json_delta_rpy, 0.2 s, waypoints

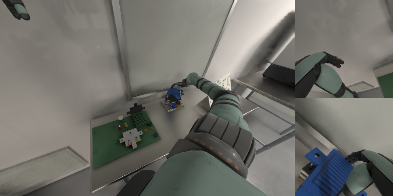R 350 -716 169, 8 15 -98, 93 -36 2, 81, tips 10 -20 99, 19 91 102, 4 91 105. L 422 -76 689, 0 0 -100, -100 0 0, 81, tips 13 10 103, 18 -89 104, 3 -90 105. Base. Head -46 41. Camera 51 -65 692, 52 -54 -66, -72 -70 0

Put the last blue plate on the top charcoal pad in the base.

{"right": {"position": {"x": 0.2, "y": 0.0, "z": 3.5}, "rotation": {"roll": 0.3, "pitch": -0.1, "yaw": 0.2}, "thumb": {"thumb_x": -1.8, "thumb_y": 22.8, "thumb_z": 5.8}, "index": {"index_x": -1.2, "index_y": -23.7, "index_z": 3.6}, "middle": {"middle_x": 0.1, "middle_y": -16.9, "middle_z": 1.7}}, "left": {"position": {"x": 0.7, "y": 0.3, "z": -0.4}, "rotation": {"roll": 0.0, "pitch": -0.1, "yaw": 0.0}}, "base": {"forward": 0.4, "left": -0.1, "turn_left": 0.1}}
